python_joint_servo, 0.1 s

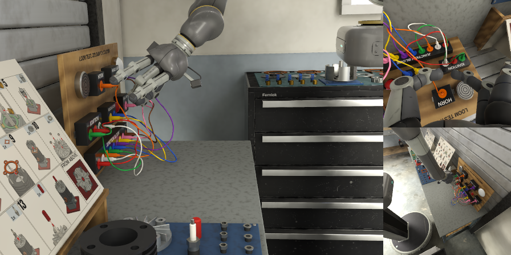R joints 7 39 11 123 -28 -30 -45, 662 113 212, 62 34 -71, -10 93 36, 16, tips 0 -21 158, 30 124 157, 0 18 160, -30 124 157. Torso joints 901. Base. Camera 274 1131 411, 22 -94 -24, -97 -22 -3
arm.servo_j([0.126, 0.673, 0.185, 2.152, -0.484, -0.515, -0.778])
arm.gripper.move(0.016)
arm.move_thumb(0.000, -0.021, 0.158)
arm.move_index(0.030, 0.124, 0.157)
arm.move_middle(0.000, 0.018, 0.160)
arm.move_ring(-0.030, 0.124, 0.157)
torso.move(0.901)
base.move(0.000, 0.000, 0.000)

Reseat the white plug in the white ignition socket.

arm.servo_j([0.072, 0.729, 0.166, 2.102, -0.426, -0.521, -0.801])
